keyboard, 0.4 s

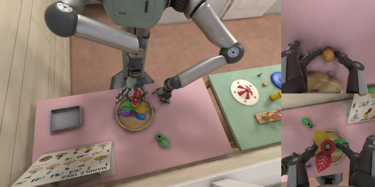R 21 758 299, 5 84 -55, -99 -2 -11, 49, tips 0 -38 145, 23 100 131, 0 29 147, -23 100 132. L 225 993 401, 0 100 0, 63 0 -78, 35, tips 0 27 144, 23 -81 144, 0 -25 146, -23 -78 145. Base. Camera 1790, 6 91 40, 100 -7 0

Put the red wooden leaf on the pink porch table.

R> f2 w1 x28 thumb 0 9 0 middle 0 -2 -1 L> a1 r47 s1 k1 e1 z37 thumb 0 14 0 index 0 -14 -10 middle 0 -14 0 ring 0 -17 -11
